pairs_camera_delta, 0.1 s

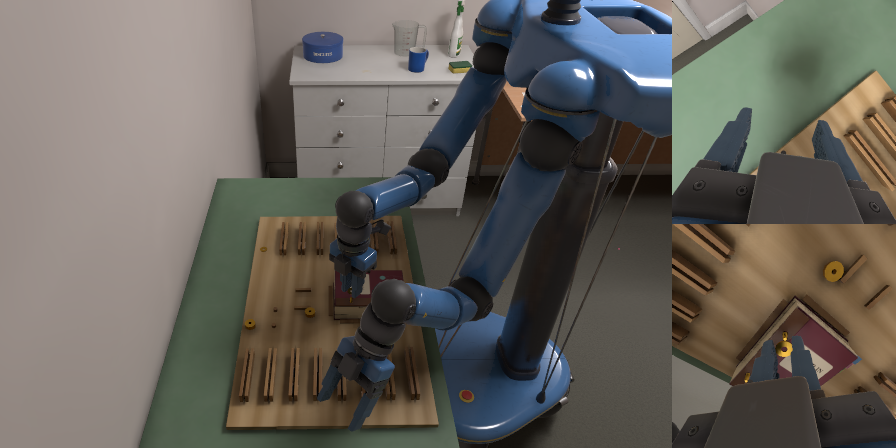R 36 145 1209, 0 78 62, -77 -40 50, 19. L 9 329 950, -40 89 22, -68 -45 57, 70. Base. Camera 973, 0 -79 -62

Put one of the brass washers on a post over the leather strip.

R: position x=-2 y=+9 z=+9 grip=-19 | L: position x=+0 y=+0 z=+0 | base forward=+0 left=+0 turn_left=+0.0
